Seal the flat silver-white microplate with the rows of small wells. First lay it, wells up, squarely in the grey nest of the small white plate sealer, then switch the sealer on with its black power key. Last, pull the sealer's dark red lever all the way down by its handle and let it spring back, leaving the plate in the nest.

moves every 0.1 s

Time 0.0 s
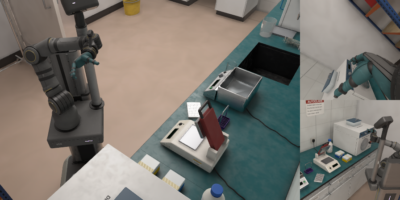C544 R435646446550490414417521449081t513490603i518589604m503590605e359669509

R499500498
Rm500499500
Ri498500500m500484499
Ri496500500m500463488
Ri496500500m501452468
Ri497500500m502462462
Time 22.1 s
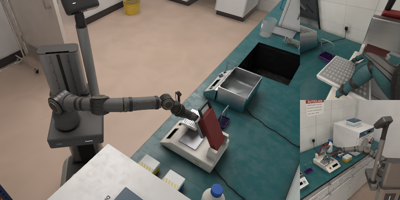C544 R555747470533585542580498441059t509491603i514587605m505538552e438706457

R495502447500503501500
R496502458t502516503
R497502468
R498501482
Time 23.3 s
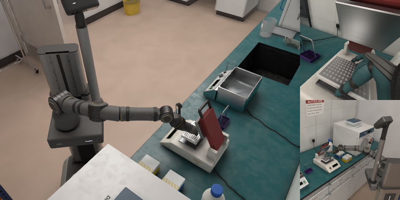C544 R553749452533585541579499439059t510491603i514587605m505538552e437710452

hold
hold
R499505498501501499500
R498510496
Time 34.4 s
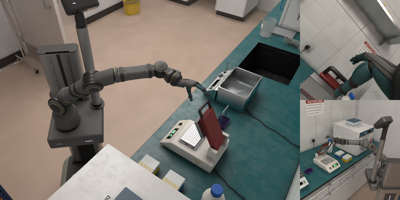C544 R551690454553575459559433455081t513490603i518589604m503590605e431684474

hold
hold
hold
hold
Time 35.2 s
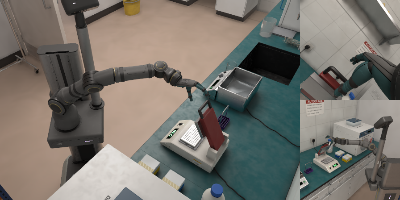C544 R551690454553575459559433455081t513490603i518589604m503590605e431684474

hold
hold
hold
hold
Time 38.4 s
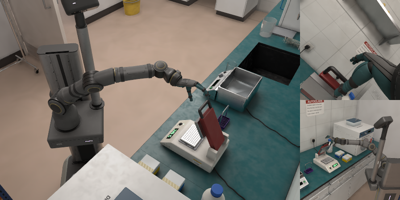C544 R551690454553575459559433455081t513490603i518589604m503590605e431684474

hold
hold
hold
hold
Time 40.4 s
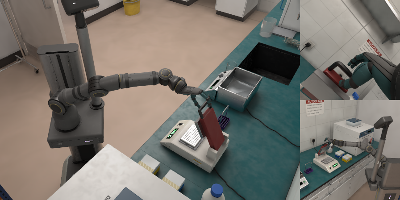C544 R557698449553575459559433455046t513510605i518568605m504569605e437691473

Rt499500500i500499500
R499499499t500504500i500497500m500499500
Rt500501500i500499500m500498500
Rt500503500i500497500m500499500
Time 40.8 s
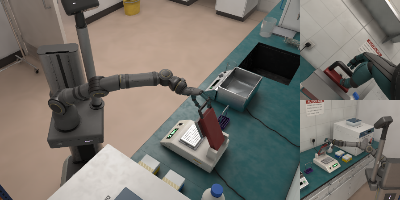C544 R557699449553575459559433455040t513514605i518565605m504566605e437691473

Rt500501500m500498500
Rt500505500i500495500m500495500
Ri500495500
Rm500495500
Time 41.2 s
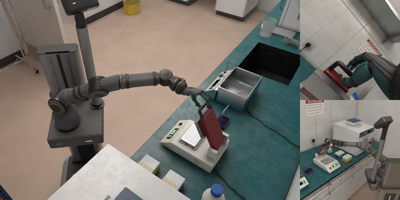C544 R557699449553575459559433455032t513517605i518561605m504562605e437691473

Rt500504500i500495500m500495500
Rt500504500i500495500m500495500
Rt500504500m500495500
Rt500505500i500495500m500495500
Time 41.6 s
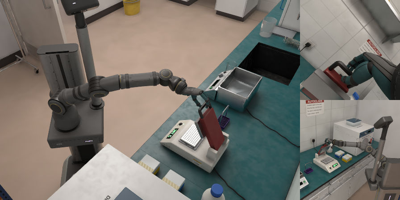C544 R557699449553575459559433455023t513521605i518555605m504556605e437691473

Rt500505500i500495500m500495500
Rt500505500i500495500m500495500
Rt500505500i500495500m500495500
Rt500505500i500495500m500495500
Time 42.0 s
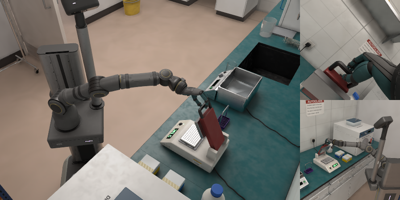C544 R557699449553575459559433455012t513526605i518550605m504551605e437691473

Rt500505500i500495500m500495500
Rt500505500i500499500m500494500
Rt500506498i499495498m500498499
Rt501517494i499488495m500495497
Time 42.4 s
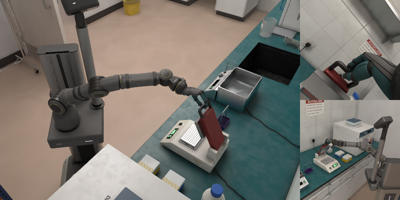C544 R557699449553575459559433455006t513530605i518548606m504547606e437691473

Rt503526487i499481491m500492494
Rt503527486i499481490m500491494
Ri499480490m501490495
hold
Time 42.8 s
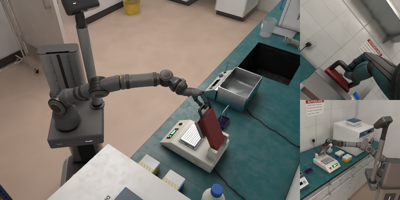C544 R558700449553575459559434455000t513534603i516545604m503545604e437691473

Rm501492497
Ri499482492
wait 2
R493499504
R488503507
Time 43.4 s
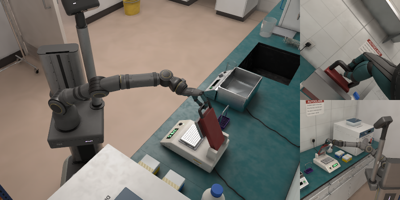C544 R557699449553575459559433455000t513533603i518545605m504544605e437691473

R481511513
R475518518
R469527521500500499500
R467534523t503524488i498481490
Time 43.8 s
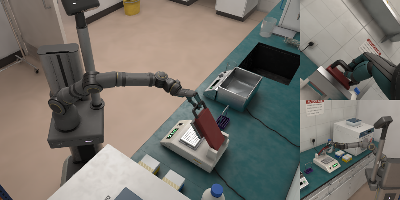C544 R551706454554574459559433455000t513535603i518545605m504544604e430682472

R467541523
R470545522
R473549519t502521489
R477551517
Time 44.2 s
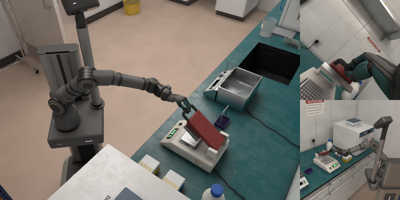C544 R541721461554573459558432455000t514537602i519545605m504542604e426678474

R481550513500500501500
R486547510t502520490i497481491
R490540507499500500500
R492535505
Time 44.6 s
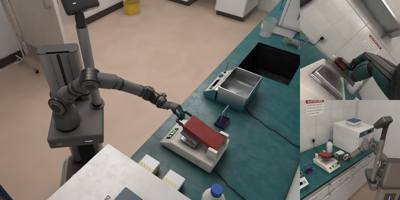C544 R537737465554573459558432455000t514539602i518545605m504541603e429681474

R494529503t502517491i497479489
R496524502
R496519501
R497515501
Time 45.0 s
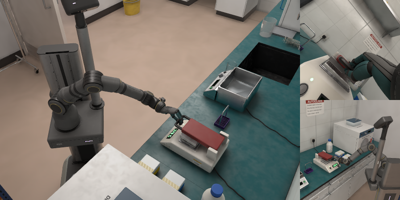C544 R536745465555573458557431455000t514539602i519545605m504540603e432684474

R497513501
R497512501
R498512501
R498512501
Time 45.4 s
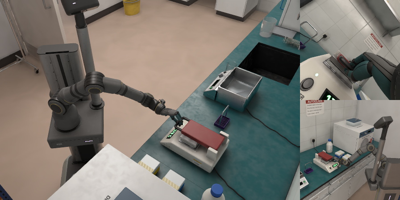C544 R536748465554573458557431455000t513539601i519545605m504540603e433686474

Rt503520490i497479489m500496498
Ri497480490
R497505501t503518490
Rt503518490
Ri497478489m501496498
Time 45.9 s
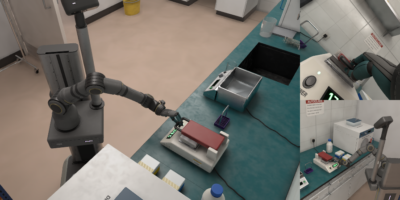C544 R536750465555573458557431455000t513542601i519546605m503540602e434686474

hold
hold
R497495501t501509496i498488495m500498499
R497484501t499500500i500499500m499500500
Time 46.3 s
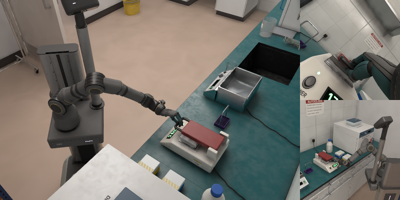C544 R536748465554573458558431455000t514541601i518546606m504540603e434686474

R499467500t500499500i500501500m499501500
R501455498t500499500i501500500m499502500
R505447495501500501500t500497500i500499499m500503500
R509444492t499496500i500499499m500503500
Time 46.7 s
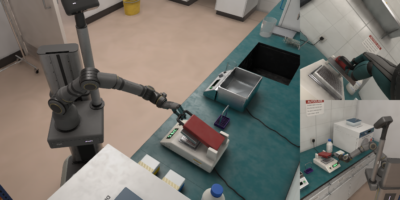C544 R538733464554573459558432455000t514540601i519552607m503543603e428680474

R513444489t499487502i499504498m500512501
R516445487t499480503i500511498m500518501
R521448483t499476503i499517497m501522500
R525452480t499476502i499521497m501525499
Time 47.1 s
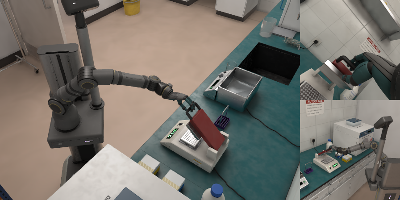C544 R545714459553574459558433455033t513520604i519567605m504563604e426678474

R530455477500500500500t500477501i498523497m501527498
R531458476t500482500i497521497m501528495
R525463480i498515498m501521496
R515467486500500500500i499506500m500512497
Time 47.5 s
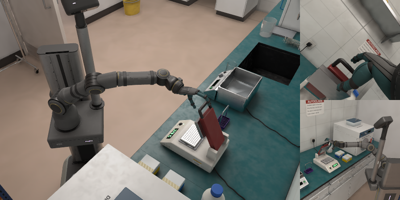C544 R555699451553574459559433454080t513500605i516591601m505594600e433686473

R499470498i501494503m499494503
R484471509t500499500i502489504m499488505
R472474519t500499500m499486505
R466479523
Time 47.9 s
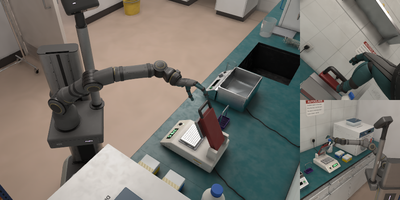C544 R549689455553574459559433455072t513498605i518582605m504584605e431683474

R469486522
R474491517i500499500m500498500
R484496510
R492498504
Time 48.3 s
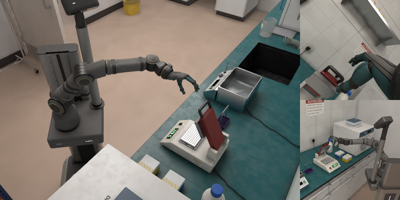C544 R541686461553574459559433455070t513498604i518581605m504581605e422674475

hold
hold
hold
hold
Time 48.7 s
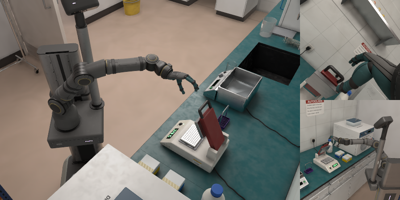C544 R541686461553574459559433454070t513498604i518581605m504581605e422674476

hold
hold
hold
hold
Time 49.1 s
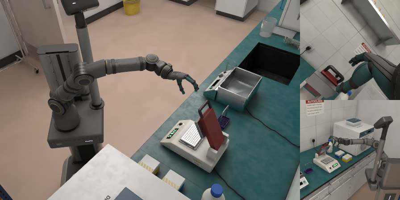C544 R541686461553574459559433454070t513498604i518581605m504581605e422674476

done
